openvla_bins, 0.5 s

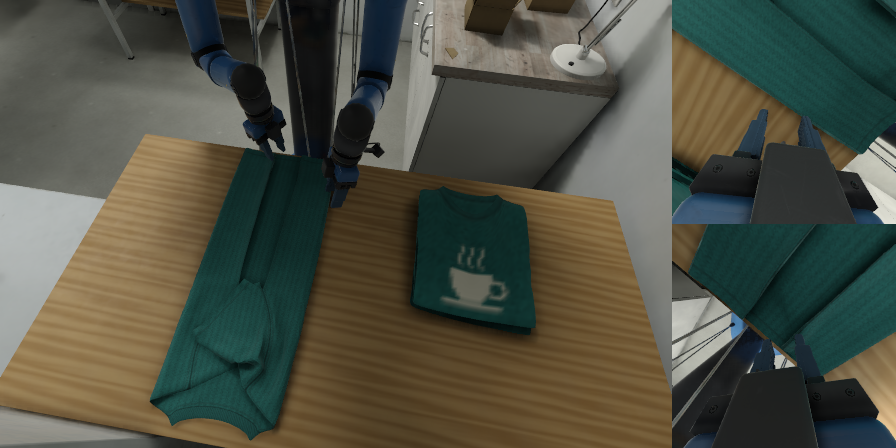R -170 -204 968, 11 51 85, -71 64 -29, 31. L -5 -74 891, -21 61 76, -26 -79 56, 45. Base. Camera 787, 3 -51 -86

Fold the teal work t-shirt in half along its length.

107 124 130 116 94 83 106 123 92 155 127 157 156 123 128 128 128
